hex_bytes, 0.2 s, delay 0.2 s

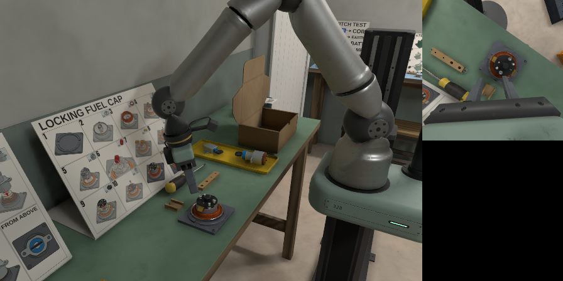R -45 447 735, 23 97 1, 15 -2 -99, 42. Base. Camera 1327, 0 40 91, 100 -1 0

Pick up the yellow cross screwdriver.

7BD67280B87D7324DC9D3800800800
